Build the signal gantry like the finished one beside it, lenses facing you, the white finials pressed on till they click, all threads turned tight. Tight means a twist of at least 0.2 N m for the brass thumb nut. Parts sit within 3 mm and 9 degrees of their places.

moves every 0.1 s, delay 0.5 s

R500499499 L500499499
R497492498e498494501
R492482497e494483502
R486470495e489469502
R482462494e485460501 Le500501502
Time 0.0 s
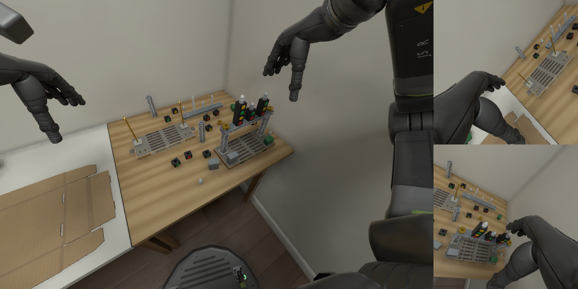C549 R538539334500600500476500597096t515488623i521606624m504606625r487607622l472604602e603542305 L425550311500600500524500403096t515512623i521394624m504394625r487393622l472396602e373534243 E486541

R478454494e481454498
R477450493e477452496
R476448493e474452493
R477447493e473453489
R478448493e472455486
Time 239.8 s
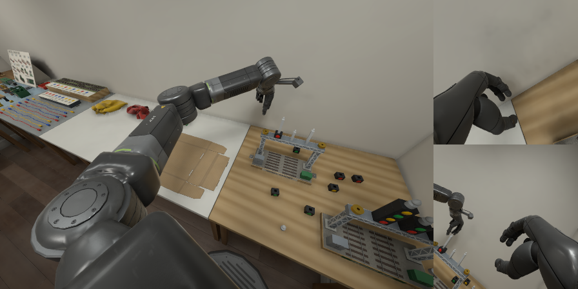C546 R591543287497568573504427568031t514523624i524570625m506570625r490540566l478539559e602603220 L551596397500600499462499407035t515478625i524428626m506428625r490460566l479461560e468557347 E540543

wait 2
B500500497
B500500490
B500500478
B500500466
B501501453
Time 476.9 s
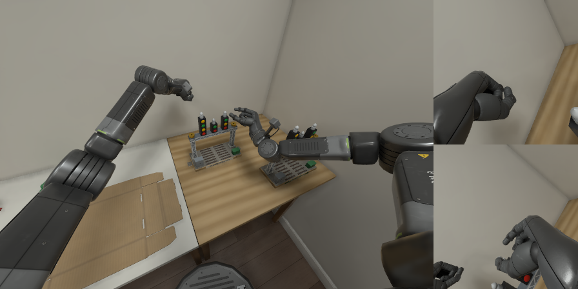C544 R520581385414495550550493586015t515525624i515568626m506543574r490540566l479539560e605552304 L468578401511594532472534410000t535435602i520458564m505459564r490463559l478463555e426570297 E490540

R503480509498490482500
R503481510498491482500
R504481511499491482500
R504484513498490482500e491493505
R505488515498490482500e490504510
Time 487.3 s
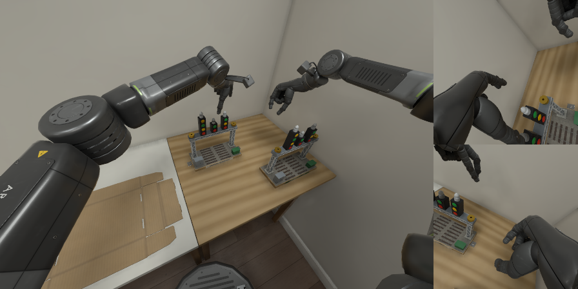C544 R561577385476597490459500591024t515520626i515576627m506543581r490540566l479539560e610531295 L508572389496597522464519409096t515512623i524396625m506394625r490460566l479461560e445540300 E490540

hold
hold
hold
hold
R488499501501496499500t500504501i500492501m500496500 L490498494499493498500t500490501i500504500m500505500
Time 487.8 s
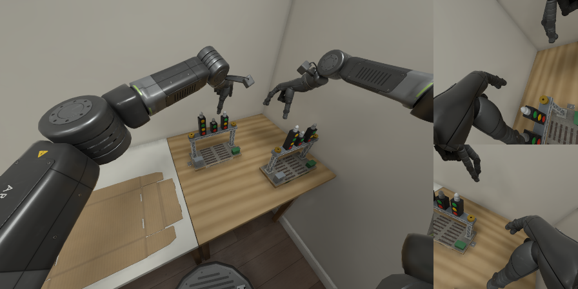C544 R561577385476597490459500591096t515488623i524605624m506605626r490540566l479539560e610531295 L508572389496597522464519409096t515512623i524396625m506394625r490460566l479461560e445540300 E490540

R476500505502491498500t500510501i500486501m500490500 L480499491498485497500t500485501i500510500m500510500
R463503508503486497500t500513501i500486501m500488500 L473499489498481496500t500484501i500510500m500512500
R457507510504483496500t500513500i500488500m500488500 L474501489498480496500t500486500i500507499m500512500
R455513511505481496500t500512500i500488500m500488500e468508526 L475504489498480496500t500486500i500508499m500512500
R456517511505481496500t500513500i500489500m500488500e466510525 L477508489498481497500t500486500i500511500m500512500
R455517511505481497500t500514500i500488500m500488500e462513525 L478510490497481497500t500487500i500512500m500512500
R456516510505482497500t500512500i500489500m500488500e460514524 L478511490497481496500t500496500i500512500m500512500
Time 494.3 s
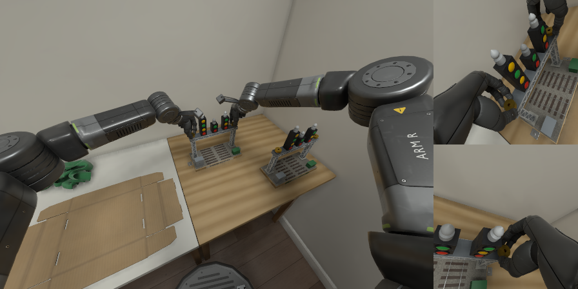C544 R521603395493600503495497600016t510531623i524559625m506563625r490543556l478541551e577528314 L473603374508600502481504402014t521468624i525437626m505442624r490458556l478458551e408554292 E490540

R501498499500496500500t501499500i500503500m500503500e505509501 L501499498500496500500t499502500i500497500m500497500
R501499499500489500500t503497500i500507500m500504500r500500503l500500503e510514500 L500499498500489500500t496504500i500496500m500494500r500500502l500501503
R500498500500479500500t504498500i499506500m501502500r500499504l500499503 L500498499500478500500t495503500i499498500m501493501r500501506
R501500499500471500500t503499500r500498507l501498506 L500499498500470500500r500500505l501502506
R500498499500467500500t502500500m501500500r500499504l500499504 L501498498500467500500t497500500m501498501r500500503e522493509
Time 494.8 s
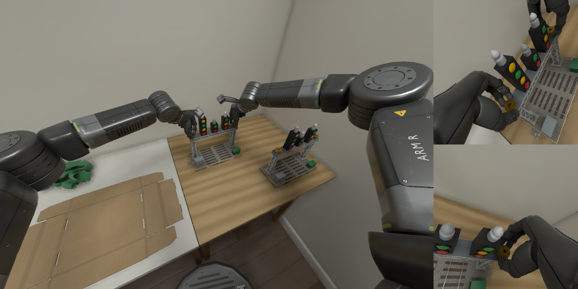C544 R521603395493600503493497600020t510528624i525561626m505565625r490543556l478541551e579530315 L473603374507600501482503402018t523471624i525435626m505441624r490459556l478458551e409554293 E490540

R500499498500466500500t501500501r500501504l500500503 L501499498500467500500t498500500r500500502l500500503
R499499497500466500500r500500502l500500502 L500499498500467500500r500500502l500500502
R500500498501466500500r500500502 L500500498500467501500r500500502
R500499499501466500500 L500499499500466501500r500500502
R500499499501473500500r500499501l501500501 L500499499500473500500r500500502l501500501e531499507
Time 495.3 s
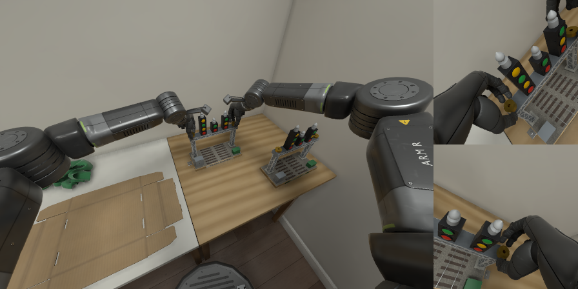C544 R521602395492600500466497594028t513525624i524568625m506568625r490542560l478540554e584537314 L473602374507600504510503401028t517475624i524432626m505432625r490459561l478460555e413552294 E490540

R499499498500485500500r500499501 L500499498500486500500
hold
Rr500499501
Rl500499501
hold
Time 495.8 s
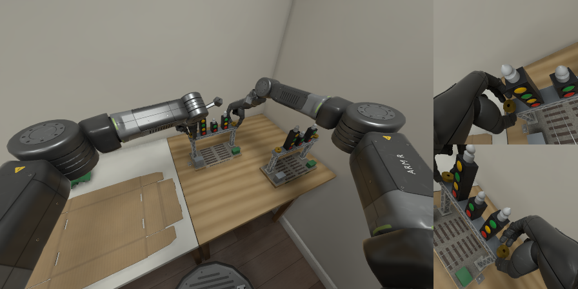C544 R521603395493600496420497560028t514525625i524568625m507568625r490541564l478540558e582550316 L473603373503600507563503423028t515475624i524432626m506432626r490459564l478461559e427551299 E490540

hold
R500498500 L500499500
R500498500
hold
hold
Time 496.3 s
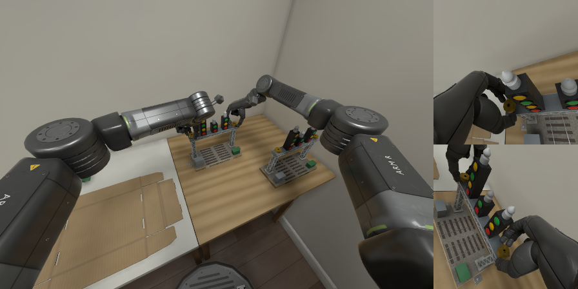C544 R521603395494600495413497549028t514525625i524568625m507568625r490540566l479539559e579552318 L474603373502600507572503431028t515475624i524432626m506432626r490459565l479461559e431551300 E490540

Rt501506500i500496501m500496501 Lt500495500i500507500m500506500
R499499498500501500500 L499499499500501500500
R499499498500502500500t501506500i500495500m500495500 L499499499500502500500t500495500i500507500m500506500
R499498498501504500500t500500499i500493500m500494500 L499499498500504500500t499500500i500503499m500501499
R499498498501510500500i500497499m500497499 L499499498500510499500t501486496i499508497m500507497r500500499l500500499
R499499498500516500500t502516495i499492497m499494497r500501499l500501499 L499499498500516499500t502473489i497514494m500513493r500500497l500500497
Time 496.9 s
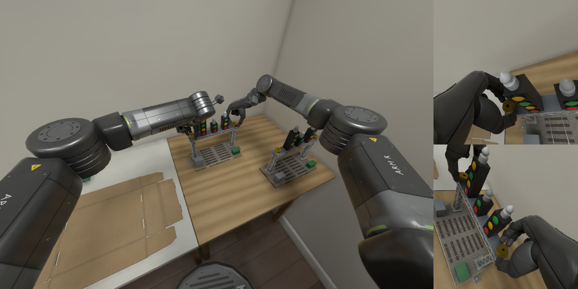C544 R522603395494600495413497549028t514525625i524568625m507568625r490540566l479539560e578552318 L474603374502600507572503431028t515475624i524432626m506432626r490459565l479461559e431551300 E490540

R500499498500519499500t504531489i498487495m499489494r500500497l501500497e511486495 L498498498501519500500t504464483i496519492m499518491
R500498498500520500500t506540482i497482493m499484492l501500497 L498498498501520500500t502465484m499517492r500500497
R499497498500520500500t508537483r500500497l501500497 L498498499500520500500i497520492r500500497l501499498
R499498499500520500500m499483492r500500497l501500497 L498498499500520500500t498467485i498521492l501499498
R499498499500521500500m499482491r500500497 L498497499500520500500t497466484m500514493r500500497l501499498e483499494
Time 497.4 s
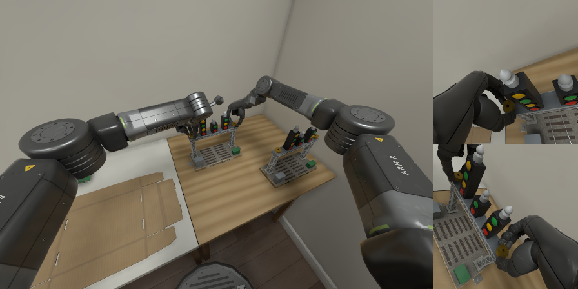C544 R521603395493600496418497558020t514528624i524563626m507563626r490540566l479539560e581551316 L474603373504600506565503424017t516470624i524438626m506437625r490459565l479461559e428551299 E490540

R499497500501520500500t513536483r500500497l500500498 L499498499500520499500t495466484m500513494l500500498
R499497500501520500500t515536483r500500497l500500498 L499498499500520500500t492467484i498522491r500499497l500500498
R500498500500521500500 L499497499500520500500
R499498500500521500500t518536483m498481491r500501498l500501498e487483502 L499497499500520500500t489468485r500499498l500499498
R499497500500521500500 L498497500500520499500
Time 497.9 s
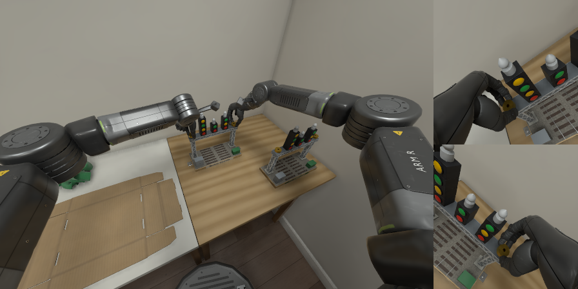C544 R521603395493600498443497582015t508532623i525560625m506563625r490540561l479539555e586544315 L473603374505600505535503406014t523468624i522437626m505441624r490459560l479460555e419552297 E490540

R499498499500521500500 L498497500500521499500t488468485m502512494r500499499
R499498499500520500500t520537482m496480490r499501499l500501499 L499498500501519499500
R499498500500514500500 L500498500501512500500t489468484m502510495r499499499
Re497502502 L501498500500505500500
Ri496487494r500502499l500501499 L501497500500502500500t487467484m501508496e501497501
